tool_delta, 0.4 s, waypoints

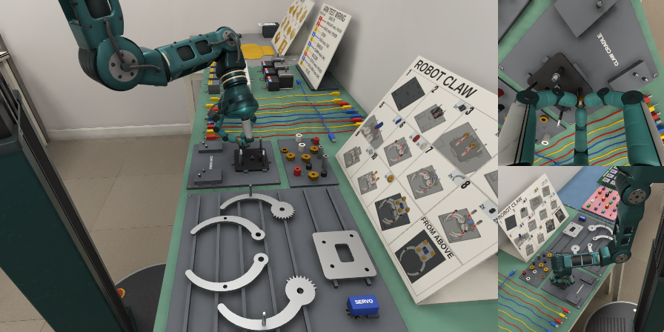R -32 403 668, 1 100 3, -43 -3 90, 14, tips 0 -16 136, 13 7 136, -14 8 136. Base. Camera 446, -1 58 81, 100 2 0

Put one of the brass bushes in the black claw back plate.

R501499526500500500486t500503498i496497497m503497498 B500500500
